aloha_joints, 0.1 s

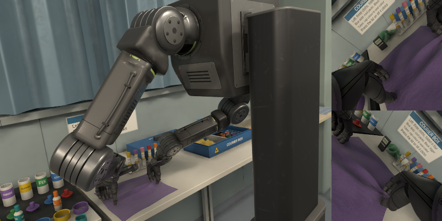R joints 26 13 -80 85 -10 -70 83, 407 27 12, 2 0 -100, 100 1 2, 16, tips 13 27 104, 17 55 105, 3 56 105, -11 55 103, -23 57 92. L joints 5 43 -46 98 4 -42 52, 423 215 13, 2 -1 -100, -99 12 -2, 37, tips 12 -14 105, 18 -62 105, 4 -65 106, -10 -64 102, -23 -65 92. Torso joints 882. Base. Camera -352 564 473, 76 -63 -19, -65 -75 -10
[0.085, 0.744, -0.803, 1.706, 0.066, -0.731, 0.903, 0.47, 0.012, -0.014, 0.105, 0.018, -0.062, 0.105, 0.004, -0.065, 0.106, -0.010, -0.064, 0.102, -0.023, -0.065, 0.092, 0.454, 0.224, -1.391, 1.476, -0.179, -1.218, 1.452, 0.19, 0.013, 0.027, 0.104, 0.017, 0.055, 0.105, 0.003, 0.056, 0.105, -0.011, 0.055, 0.103, -0.023, 0.057, 0.092, 0.882, 0.000, 0.000, 0.000]

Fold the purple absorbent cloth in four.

[0.078, 0.737, -0.798, 1.693, 0.049, -0.713, 0.909, 0.46, 0.012, -0.014, 0.105, 0.018, -0.063, 0.105, 0.004, -0.066, 0.106, -0.010, -0.064, 0.102, -0.023, -0.065, 0.092, 0.452, 0.220, -1.393, 1.459, -0.184, -1.206, 1.458, 0.29, 0.013, 0.021, 0.105, 0.017, 0.057, 0.106, 0.003, 0.057, 0.106, -0.011, 0.057, 0.103, -0.023, 0.058, 0.092, 0.882, 0.000, 0.000, 0.000]
